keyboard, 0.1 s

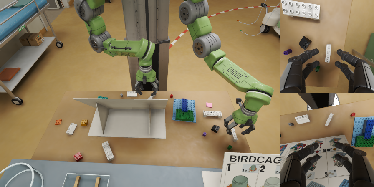R -8 642 617, 0 100 0, 98 0 -20, 43, tips 19 -30 146, 18 29 146, -18 29 146, -18 -30 146. L 416 748 431, 0 100 0, 100 0 -4, 47, tips 18 33 147, 18 -30 147, -18 -29 147, -18 30 147. Base. Camera 802, -5 73 68, 100 7 0

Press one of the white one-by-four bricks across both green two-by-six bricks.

R> x1 L> x1
